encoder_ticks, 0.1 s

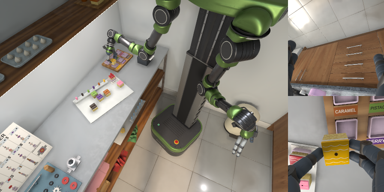R joints 77 17 85 42 -102 95, 259 -673 118, 1 1 -100, -95 -30 -1, 39, tips 0 -28 145, 12 28 146, -12 28 147. L joints 61 -18 138 -39 -108 -76, 174 520 214, 21 37 -90, -97 16 -16, 126, tips 0 75 145, 12 -74 147, -12 -74 147. Torso joints 714. Base. Camera 773 397 1119, -37 -46 -81, -75 66 -3
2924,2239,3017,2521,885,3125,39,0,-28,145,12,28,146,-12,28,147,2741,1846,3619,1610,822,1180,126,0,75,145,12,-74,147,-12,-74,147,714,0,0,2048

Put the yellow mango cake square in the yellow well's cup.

2955,2264,2930,2509,916,3059,24,0,-26,145,12,26,146,-12,27,147,2740,1846,3618,1609,822,1180,126,0,75,145,12,-74,147,-12,-74,147,714,0,0,2048
